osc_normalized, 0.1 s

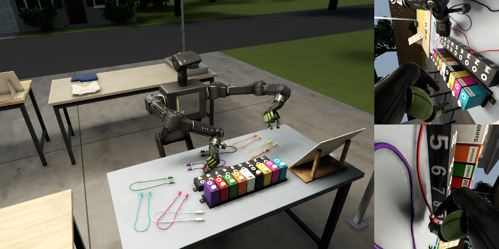R 501 -73 29, 6 -79 -61, 100 7 0, 1, tips 15 36 124, 16 58 125, 6 45 63, -10 41 57, -22 41 51. L 569 318 234, 70 -14 -70, 20 98 0, 13, tips 15 -27 124, 15 -66 125, 6 -44 74, -10 -40 66, -21 -39 60. Base. Camera 1495 -566 935, -81 32 -49, 39 92 -4

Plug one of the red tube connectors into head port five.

[0.001, 0.019, 0.056, 0.061, -0.001, -0.028, 1.00, 0.000, -0.012, 0.000, 0.000, 0.007, 0.001, 0.000, 0.000, 0.000, 0.001, 0.012, -0.006, 0.000, 0.000, 0.000, -0.002, 0.001, 0.001, 0.000, 0.000, 0.000, 0.73, 0.000, 0.000, 0.000, 0.000, 0.000, 0.000, 0.000, 0.000, 0.000, 0.000, 0.000, 0.000, 0.000, 0.000, 0.000, 0.000, 0.000, 0.000]
